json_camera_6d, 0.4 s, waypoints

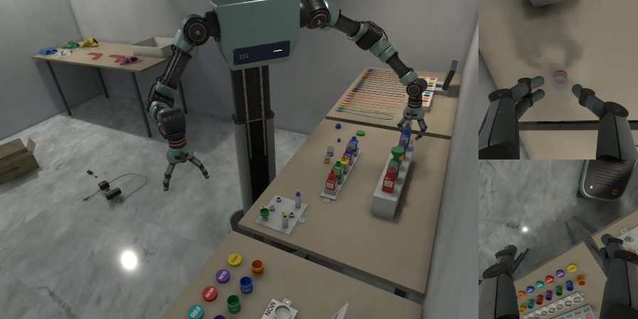R -189 74 1150, 9 83 55, 90 -31 32, 126, tips 0 -75 146, 12 74 147, -12 74 147. L 821 -118 1548, 16 85 50, -73 -24 64, 42, tips 0 30 145, 12 -29 146, -12 -29 146. Base. Camera 897, -9 -83 -55
{"right": {"position": [-0.189, 0.074, 1.150], "rotation": [-0.434, -0.460, 0.775, 0.896, -0.310, 0.318], "gripper": 0.126, "thumb": [0.000, -0.075, 0.146], "index": [0.012, 0.074, 0.147], "middle": [-0.012, 0.074, 0.147]}, "left": {"position": [0.821, -0.118, 1.548], "rotation": [-0.662, 0.466, -0.587, -0.733, -0.240, 0.636], "gripper": 0.042, "thumb": [0.000, 0.030, 0.145], "index": [0.012, -0.029, 0.146], "middle": [-0.012, -0.029, 0.146]}, "base": [0.000, 0.000, 0.000]}

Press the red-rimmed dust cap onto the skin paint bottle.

{"right": {"position": [-0.189, 0.074, 1.150], "rotation": [-0.433, -0.460, 0.775, 0.896, -0.311, 0.317], "gripper": 0.126, "thumb": [0.000, -0.075, 0.146], "index": [0.012, 0.074, 0.147], "middle": [-0.012, 0.074, 0.147]}, "left": {"position": [0.821, -0.118, 1.551], "rotation": [-0.662, 0.467, -0.586, -0.733, -0.241, 0.636], "gripper": 0.043, "thumb": [0.000, 0.030, 0.145], "index": [0.012, -0.029, 0.147], "middle": [-0.012, -0.029, 0.146]}, "base": [0.000, 0.000, 0.000]}
